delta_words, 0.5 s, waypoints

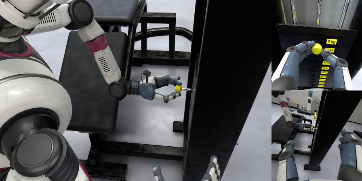R 73 667 283, 17 19 97, 95 -28 -11, 126, tips 0 -75 145, 23 74 147, 0 74 147, -23 74 147. L 96 845 681, 99 0 -13, -13 0 -99, 17, tips 0 18 144, 23 -13 146, 0 -17 146, -23 -84 143. Camera 1465, -6 77 63, 100 8 0

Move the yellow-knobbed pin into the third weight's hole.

R right 0 L left 56 up 1 away 8 tipaway 0 close 15t500474487i500520491m500523491r500496497
